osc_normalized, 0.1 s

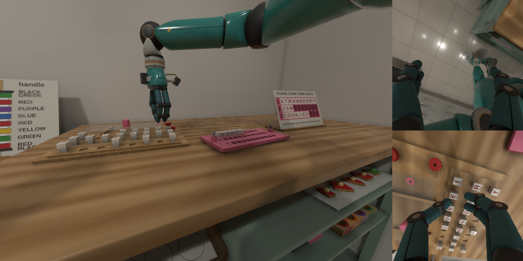R 557 -293 73, 0 0 -100, -99 15 0, 23, tips 0 -21 145, 12 20 146, -12 20 147. L 289 332 258, 0 0 -100, 0 -100 0, 126, tips 0 75 145, 12 -74 147, -12 -74 147. Base. Head -46 14. Camera 163 -67 135, 68 -70 -24, -72 -70 0

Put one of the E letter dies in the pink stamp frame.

[0.048, 0.046, -0.016, 0.000, 0.000, 0.000, 0.63, 0.000, 0.000, 0.000, 0.000, 0.000, 0.000, 0.000, 0.000, 0.000, 0.000, 0.000, 0.000, 0.000, 0.000, 0.000, -1.00, 0.000, 0.000, 0.000, 0.000, 0.000, 0.000, 0.000, 0.000, 0.000, 0.000, 0.000, 0.000, 0.000, 0.000]
